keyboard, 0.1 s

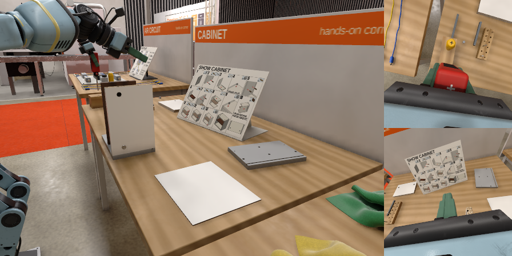R -164 56 865, 72 51 47, 54 0 -84, 0. L -553 130 1468, 30 94 18, 51 0 -86, 42. Base. Camera 1139, 0 33 94, 100 -1 0

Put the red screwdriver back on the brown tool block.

L> f7 x10
